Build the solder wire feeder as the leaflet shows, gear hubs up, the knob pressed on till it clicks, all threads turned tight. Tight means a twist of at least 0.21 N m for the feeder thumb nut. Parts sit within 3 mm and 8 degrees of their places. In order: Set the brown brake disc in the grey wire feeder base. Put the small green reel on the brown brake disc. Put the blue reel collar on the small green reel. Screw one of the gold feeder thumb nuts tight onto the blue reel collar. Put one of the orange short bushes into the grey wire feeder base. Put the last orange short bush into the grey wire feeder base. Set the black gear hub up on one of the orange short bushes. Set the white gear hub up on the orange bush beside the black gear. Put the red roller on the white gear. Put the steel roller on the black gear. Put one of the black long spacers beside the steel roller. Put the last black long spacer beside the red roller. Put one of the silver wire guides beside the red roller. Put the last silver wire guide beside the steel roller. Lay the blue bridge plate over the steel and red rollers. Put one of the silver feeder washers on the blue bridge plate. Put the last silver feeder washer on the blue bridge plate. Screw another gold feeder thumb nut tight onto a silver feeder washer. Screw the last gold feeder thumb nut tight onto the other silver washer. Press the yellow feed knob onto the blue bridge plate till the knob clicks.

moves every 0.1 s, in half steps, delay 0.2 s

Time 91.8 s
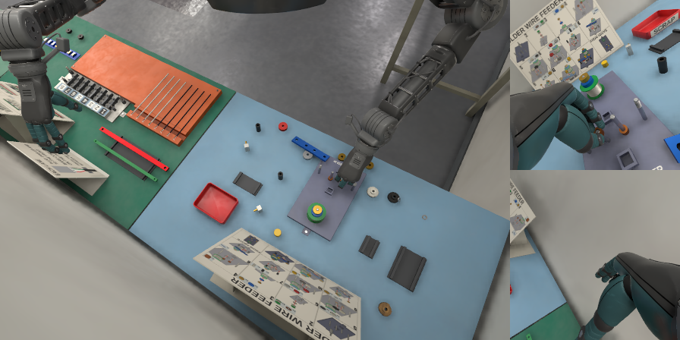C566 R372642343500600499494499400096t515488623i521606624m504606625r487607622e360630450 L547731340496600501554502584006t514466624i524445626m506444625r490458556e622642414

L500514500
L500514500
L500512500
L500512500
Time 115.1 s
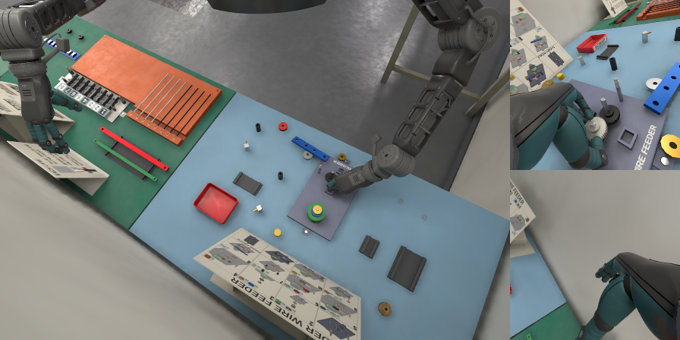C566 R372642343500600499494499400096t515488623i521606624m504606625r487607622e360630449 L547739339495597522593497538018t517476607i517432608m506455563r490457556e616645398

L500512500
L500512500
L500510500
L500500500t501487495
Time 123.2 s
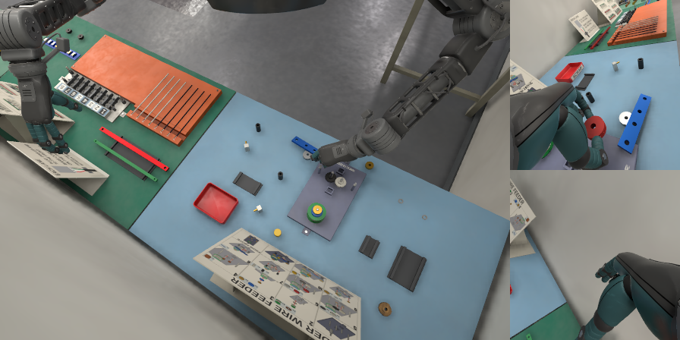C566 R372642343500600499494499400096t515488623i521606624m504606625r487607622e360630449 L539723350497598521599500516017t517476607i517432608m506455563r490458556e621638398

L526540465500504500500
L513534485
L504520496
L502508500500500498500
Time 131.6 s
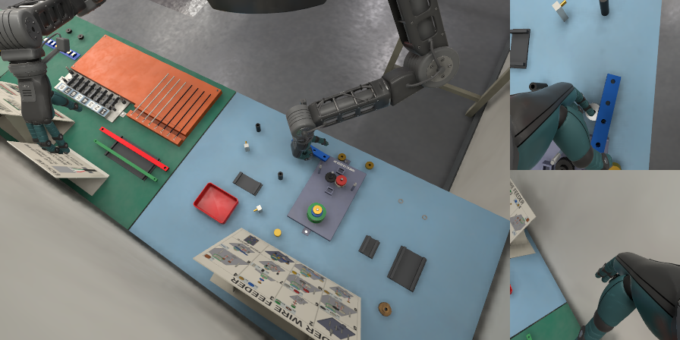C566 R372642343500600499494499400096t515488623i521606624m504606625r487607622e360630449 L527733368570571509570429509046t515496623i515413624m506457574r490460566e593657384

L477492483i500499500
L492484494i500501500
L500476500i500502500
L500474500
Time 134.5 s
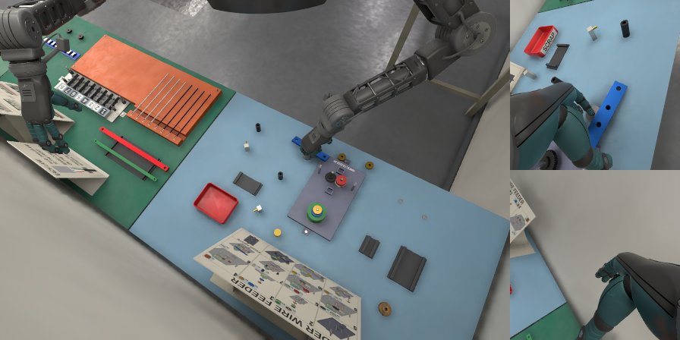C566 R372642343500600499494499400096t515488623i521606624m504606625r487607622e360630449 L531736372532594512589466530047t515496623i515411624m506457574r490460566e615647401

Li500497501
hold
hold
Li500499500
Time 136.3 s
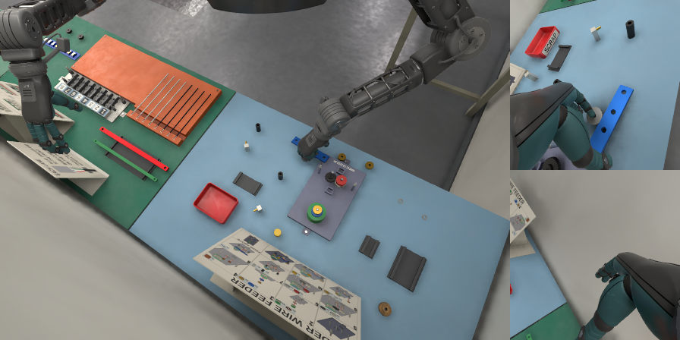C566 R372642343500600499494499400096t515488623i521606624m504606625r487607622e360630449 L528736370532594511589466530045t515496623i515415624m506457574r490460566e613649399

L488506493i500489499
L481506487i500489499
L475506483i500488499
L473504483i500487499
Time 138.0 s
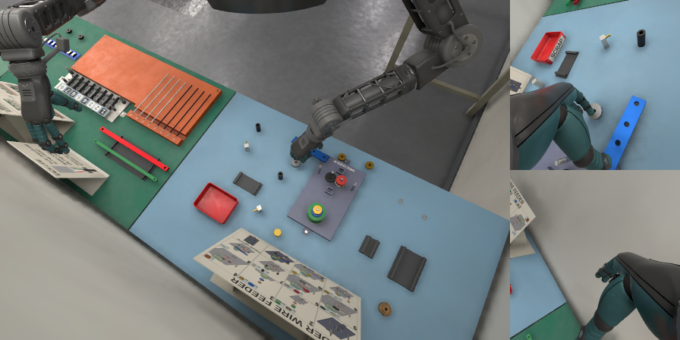C566 R372642343500600499494499400096t515488623i521606624m504606625r487607622e360630449 L522732366532594511589466530045t515495623i515413623m506457574r490460566e609651396

L475504489513524525500t500491487i500502493
L473514489515524525500t500498493i500501498
L473522489517524523500t499501501i500501499
L475526489517524523500t500500499i500500499
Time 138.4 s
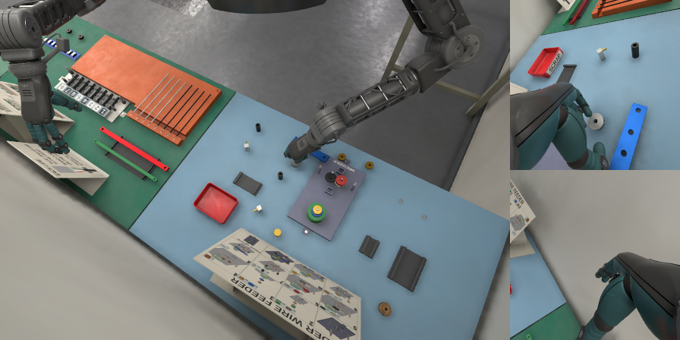C566 R372642343500600499494499400096t515488623i521606624m504606625r487607622e360630449 L517733365520597515597478514029t516483607i516422609m506457574r490460566e608650392

L478530491517524521500t500496498i500501499
L482532491517524521500t501491497i501505499m500500497r500499498
L488532493517522519500t500500499i500501500m500500499r500500499
L494528496515518517500m500500501r500500501
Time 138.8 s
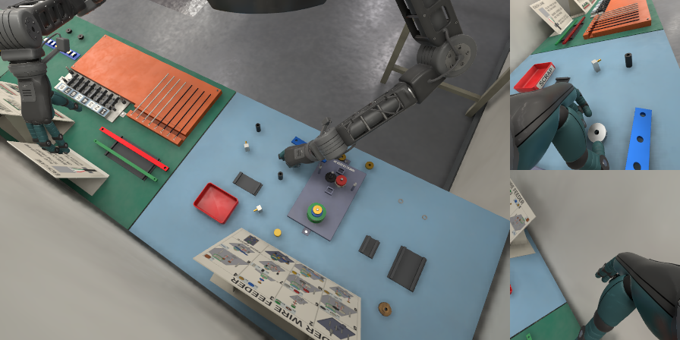C566 R372642343500600499494499400096t515488623i521606624m504606625r487607622e360630449 L511739363508596526600494493023t516479606i516426607m506457572r490459565e602653388

L498516498510510508500
hold
hold
hold
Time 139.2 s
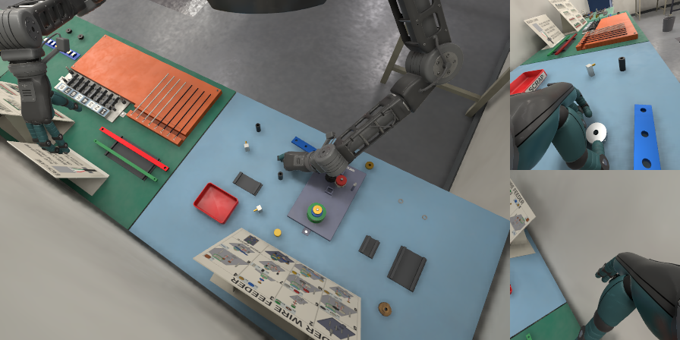C566 R372642343500600499494499400096t515488623i521606624m504606625r487607622e360630449 L510742362504595531599500487027t516482606i516424608m506457574r490460566e597656386

L500502500
L500506500
L500508500
L502510500
L500512500
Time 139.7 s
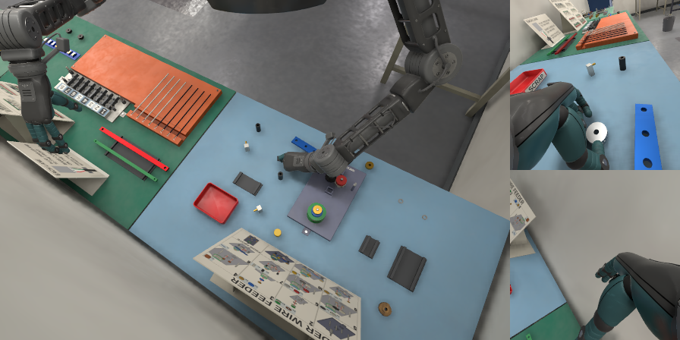C566 R372642343500600499494499400096t515488623i521606624m504606625r487607622e360630449 L510743362504595531599500487027t516482606i516424608m506457574r490460566e597656386

L500514500
L500512500
L500512500
L500512500
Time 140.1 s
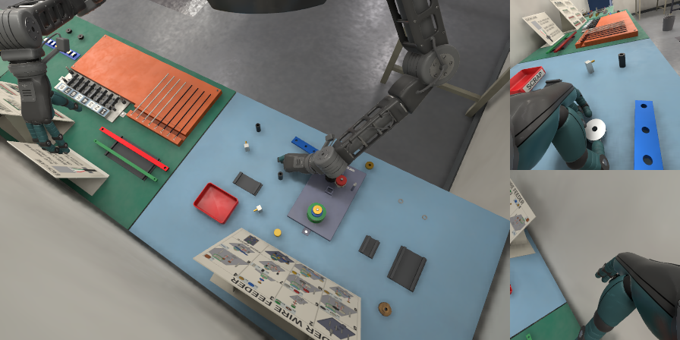C566 R372642343500600499494499400096t515488623i521606624m504606625r487607622e360630449 L511746362504595531599500487027t516482606i516424608m506457574r490460566e596657387

L500512500
L500500500
hold
hold
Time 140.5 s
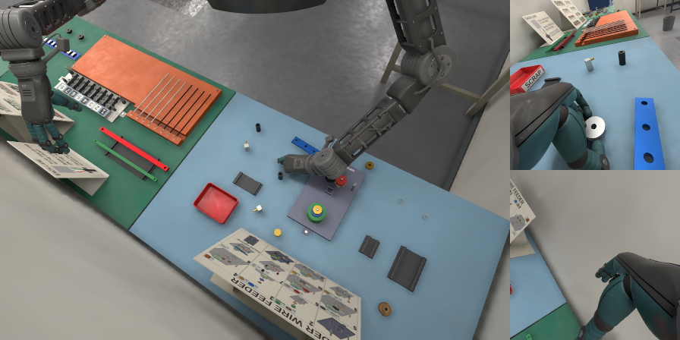C566 R372642343500600499494499400096t515488623i521606624m504606625r487607622e360630450 L510747362504595531599500487027t516482606i516424607m506457574r490460566e595657387

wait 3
Li500501500
Lt501495500i501505500
hold
Li501505500
Lt500498500i500505500
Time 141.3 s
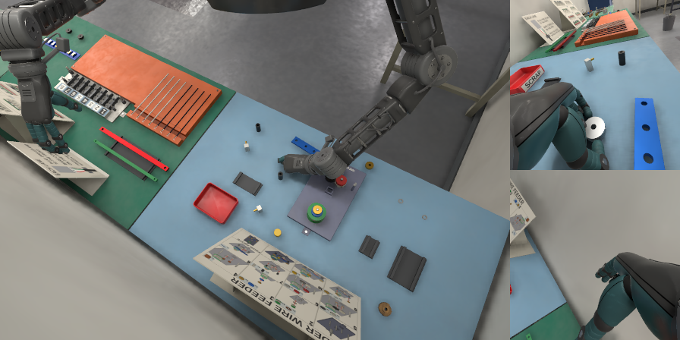C566 R372642343500600499494499400096t515488623i521606624m504606625r487607622e360630449 L511747362504595531599500487021t517479606i517428607m506457574r490460566e595657387

Li500505500
Lt500503500i499500500
Lt500498499i501504498m500500499r500500499
Lt500492497i501508496m500500497r500500497
Lt501489497i502511495
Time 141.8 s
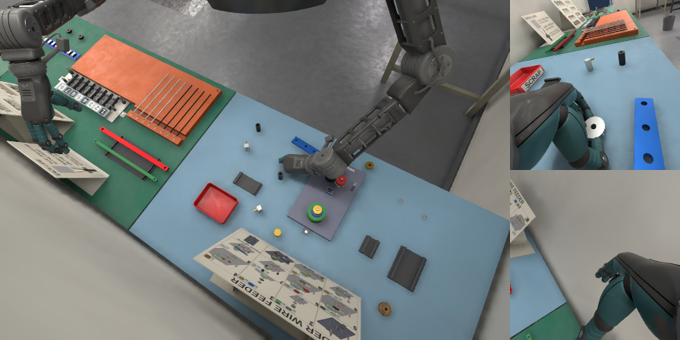C566 R372642343500600499494499400096t515488623i521606624m504606625r487607622e360630449 L510747362504595531599500487020t517479606i517431608m506457574r490460566e595657387

Lm500500497r500500497
L500484500500498500500t501488497i502513496m500500497r500500497
L504462498500492500500m500500497r500500497
L516436491500484500500t500488496i502513495m500500497r500500497
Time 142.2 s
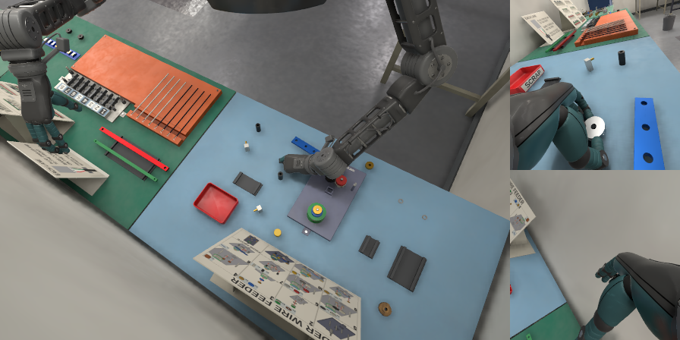C566 R372642343500600499494499400096t515488623i521606624m504606625r487607622e360630449 L511747362504595531599500487017t517477606i517432607m506456570r490460563e595657387

L531416481500478500500t500488495m500500497r500499497
L550410470500474502500
L566418459500474502500m500500497r500499498
L582436452500472500500
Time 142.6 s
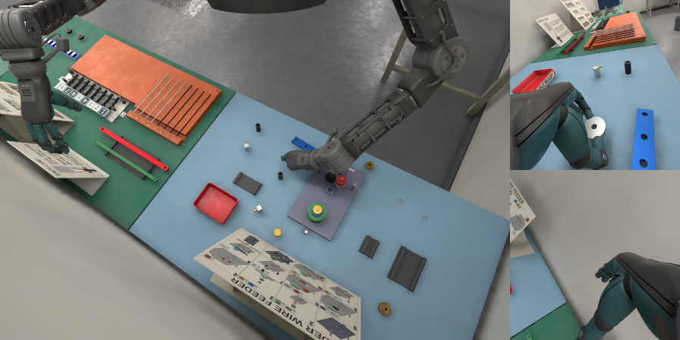C566 R372642343500600499494499400096t515488623i521606624m504606625r487607622e360630450 L516731359500595531600500501017t517477607i517433608m506456566r490459558e607650389

L589452446500472500500m500499498r500499498
L583478450502476500500
L570508457502478500500
L548530470500482500500
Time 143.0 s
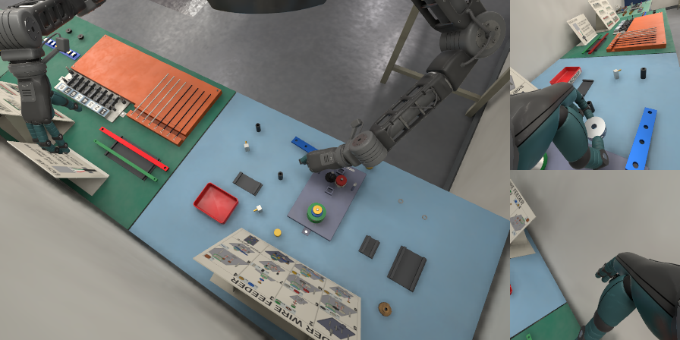C566 R372642343500600499494499400096t515488623i521606624m504606625r487607622e360630450 L531721350494595530598500518017t517477607i517432608m506456564r490458556e618640394

L527538485500486500500
L510528494
L502514498
hold
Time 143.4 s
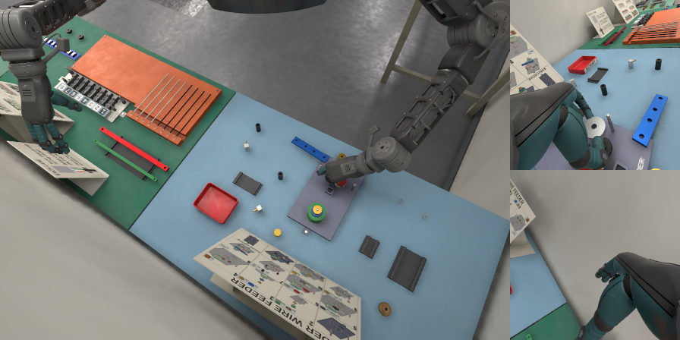C566 R372642343500600499494499400096t515488623i521606624m504606625r487607622e360630450 L539726345491595530596500529018t517477607i517432608m506455564r490458556e618641396

hold
hold
L500502500e502494496
L500506498498498498500
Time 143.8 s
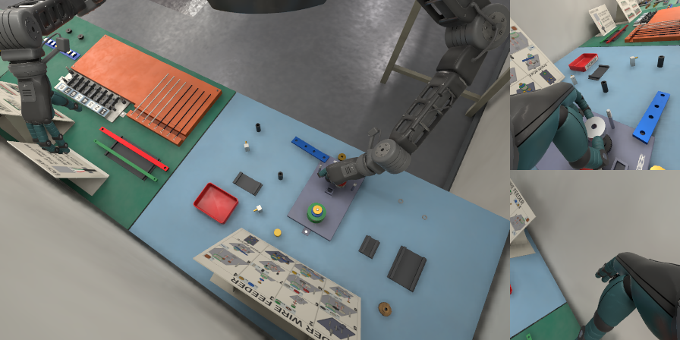C566 R372642343500600499494499400096t515488623i521606624m504606625r487607622e360630449 L539727345491595530596500529018t517477607i517432608m506455564r490458556e618641396

L502510498
L500510500500500500500
L500512502
L500512500
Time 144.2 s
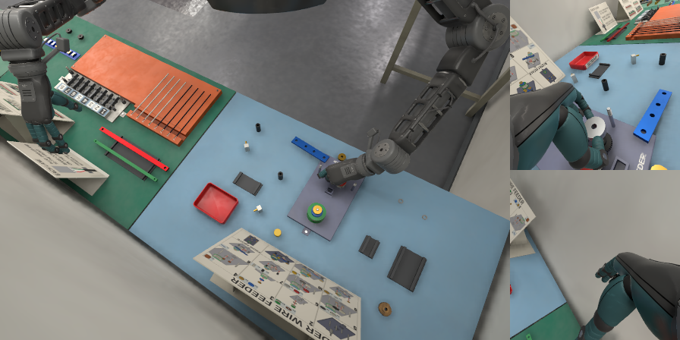C566 R372642343500600499494499400096t515488623i521606624m504606625r487607622e360630449 L539729344491595530596500529018t517477607i517432608m506455564r490458556e618641395

L500514500
L500512500
L500512500
L500512500
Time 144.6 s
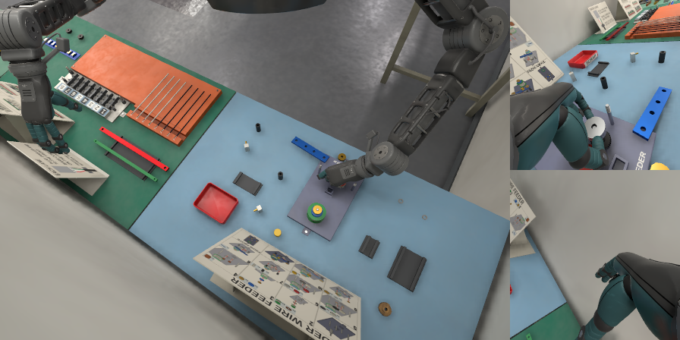C566 R372642343500600499494499400096t515488623i521606624m504606625r487607622e360630450 L539732344491595530596500529018t517477607i517432608m506455564r490458556e616642395

L500512500
L500512500
L500512500
L500512500
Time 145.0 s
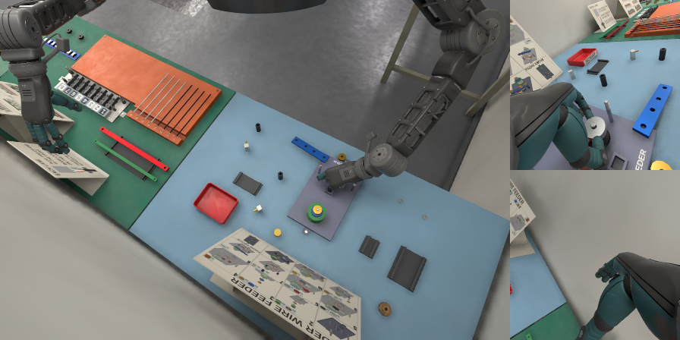C566 R372642343500600499494499400096t515488623i521606624m504606625r487607622e360630450 L539734344491595530596500529018t517477607i517432608m506455564r490458556e615644395

L500512500
L500512500
L500512500
L500510500
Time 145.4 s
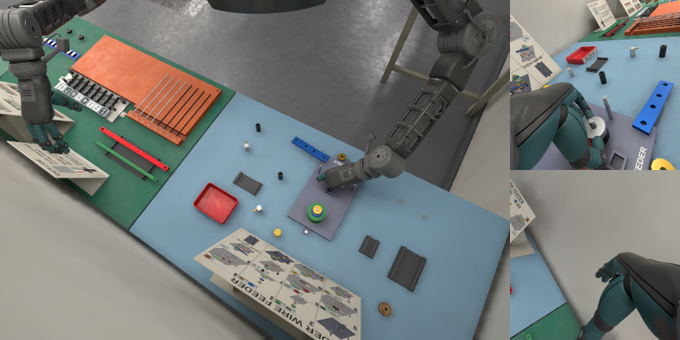C566 R372642343500600499494499400096t515488623i521606624m504606625r487607622e360630450 L539737345491595530596500529018t517477607i517432608m506455564r490458556e614645395

L500508500
hold
L500500500
hold
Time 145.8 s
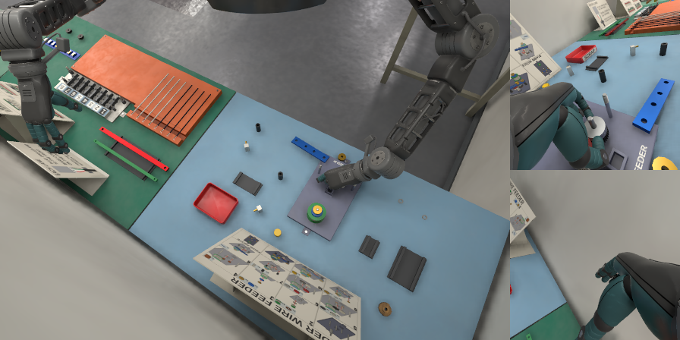C566 R372642343500600499494499400096t515488623i521606624m504606625r487607622e360630450 L539738344491595530596500529018t518477607i517433608m506455564r490458556e614646395

hold
Lt498488495m500499499r499499500
hold
hold
hold
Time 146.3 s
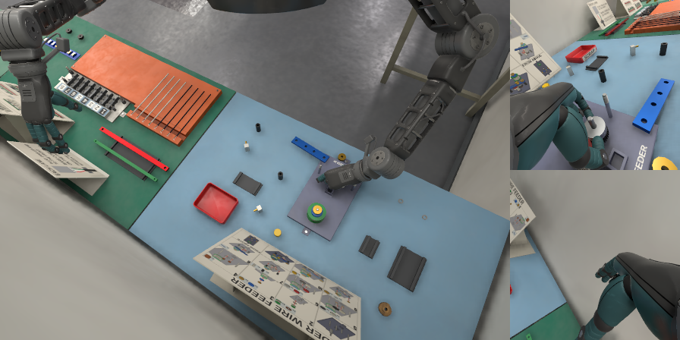C566 R372642343500600499494499400096t515488623i521606624m504606625r487607622e360630450 L539738344491595530596500529018t517476607i517432608m506455563r489457556e614646395

L500498500t499490497i502512495
Lt500496498i501505498
Lt500501500i500499500
L500494500t500503500i499497500
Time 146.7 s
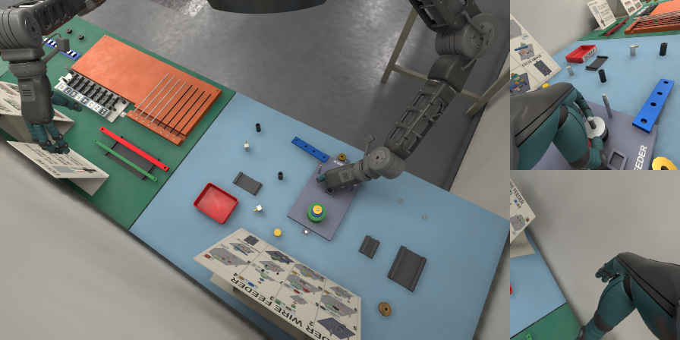C566 R372642343500600499494499400096t515488623i521606624m504606625r487607622e360630450 L539738344491595530596499530018t516476607i517432608m506454563r489457556e614645395

L500474500t500506501i500496500
L496452504t499506500i499493499m500501504r500502504
L477436519t500502499i500495499m500502507r501503506
L456436538m500502507r501503507
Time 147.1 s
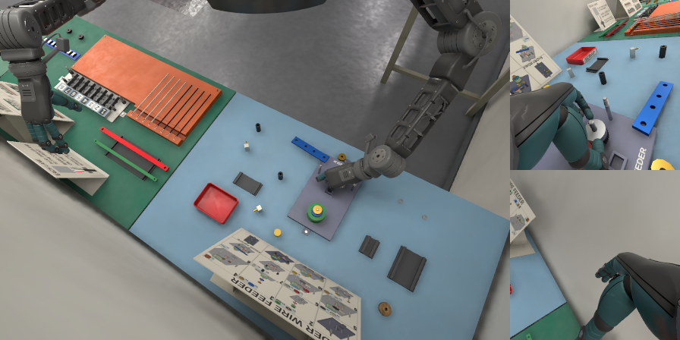C566 R372642343500600499494499400096t515488623i521606624m504606625r487607622e360630450 L539733345491595529596500530026t516482608i517427608m506455564r489457557e616643395

L433452559m500500506r500501505
L423472568i500501500m500500505r500500504
L414490574
L414498574
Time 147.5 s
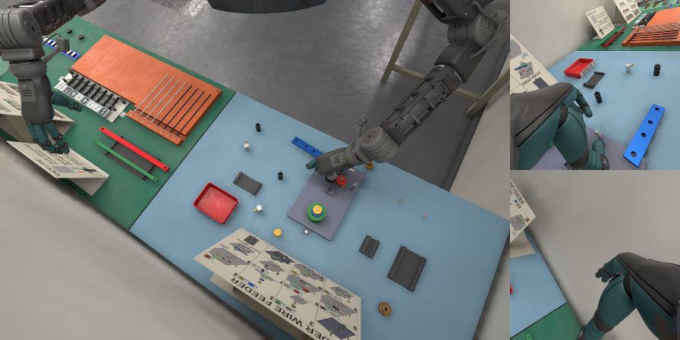C566 R372642343500600499494499400096t515488623i521606624m504606625r487607622e360630450 L528723355492595529596499529026t516482606i517425607m506456572r490460564e619640397

L414504576
L414506576
L414508574
L414510574500500502500
